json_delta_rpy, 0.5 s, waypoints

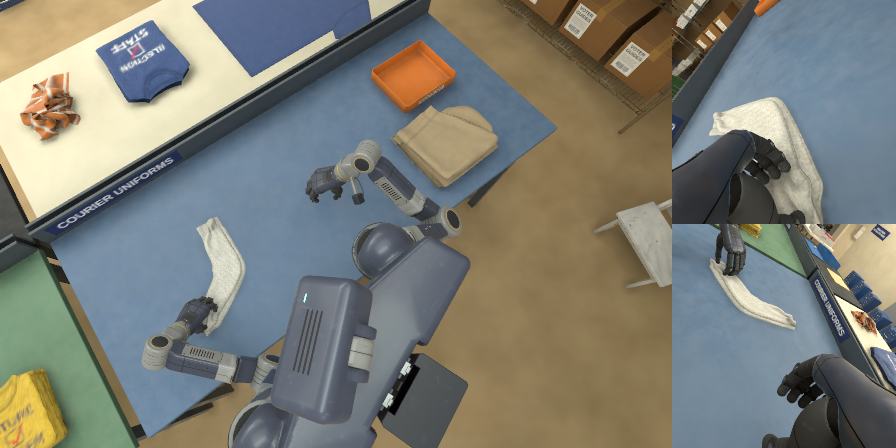R 332 -346 973, 0 0 -100, 79 61 0, 44, tips 15 17 124, 21 76 125, 4 76 125, -13 77 122, -28 79 109. L 455 153 818, 2 0 -100, -22 97 0, 44, tips 15 -17 124, 21 -76 126, 4 -76 125, -13 -77 121, -27 -79 109. Base. Camera 44 10 2016, 19 -27 -94, -83 -55 -1

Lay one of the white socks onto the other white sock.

{"right": {"position": {"x": -0.1, "y": -0.1, "z": -0.1}, "thumb": {"thumb_x": 0.1, "thumb_y": -0.2, "thumb_z": 0.0}, "index": {"index_x": 0.0, "index_y": 0.1, "index_z": 0.0}, "middle": {"middle_x": 0.0, "middle_y": -0.1, "middle_z": 0.0}, "ring": {"ring_x": 0.0, "ring_y": 0.1, "ring_z": 0.0}, "little": {"little_x": 0.1, "little_y": -0.1, "little_z": 0.0}}, "left": {"position": {"x": -0.3, "y": -0.1, "z": -3.8}, "rotation": {"roll": 0.1, "pitch": 0.0, "yaw": 0.0}, "grip": 0.35, "thumb": {"thumb_x": 1.1, "thumb_y": -10.7, "thumb_z": -1.0}, "index": {"index_x": 0.0, "index_y": 6.3, "index_z": -1.1}, "middle": {"middle_x": 0.8, "middle_y": 2.8, "middle_z": -0.3}, "ring": {"ring_x": 0.0, "ring_y": 6.0, "ring_z": 0.0}, "little": {"little_x": 0.0, "little_y": 6.0, "little_z": 0.0}}, "base": {"forward": 0.2, "left": 0.2, "turn_left": 0.0}}
